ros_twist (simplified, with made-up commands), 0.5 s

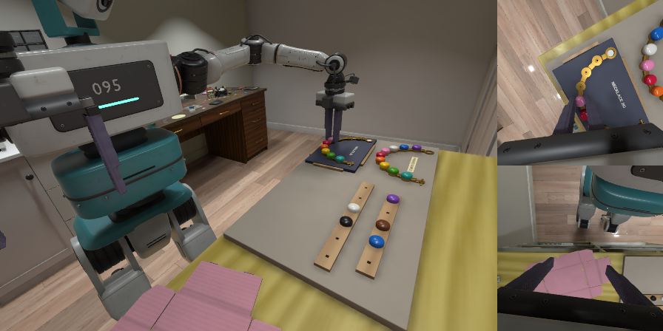R 303 -142 1053, 0 0 -100, 0 100 0, 128. L 264 653 870, 1 1 -100, 98 -20 1, 23. Base. Camera 666 -126 1221, -67 58 -47, 69 71 -10

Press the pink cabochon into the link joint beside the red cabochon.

right_twist: {linear: {x: 0.000, y: 0.000, z: 0.000}, angular: {x: 0.00, y: 0.00, z: 0.00}}
right_gripper: {position: 0.128}
left_twist: {linear: {x: 0.001, y: -0.001, z: 0.035}, angular: {x: 0.01, y: 0.00, z: 0.01}}
left_gripper: {position: 0.038}
cmd_vel: {linear: {x: 0.000, y: 0.000}, angular: {z: 0.000}}
